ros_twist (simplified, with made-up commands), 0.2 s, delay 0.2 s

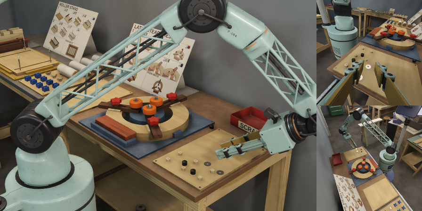R -378 -454 75, 79 29 -54, 34 -94 0, 39. Camera -1154 538 827, 67 -60 -43, -67 -74 -1

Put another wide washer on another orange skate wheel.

twist: {linear: {x: 0.022, y: 0.010, z: -0.009}, angular: {x: 0.00, y: -0.02, z: -0.01}}
gripper: {position: 0.039}
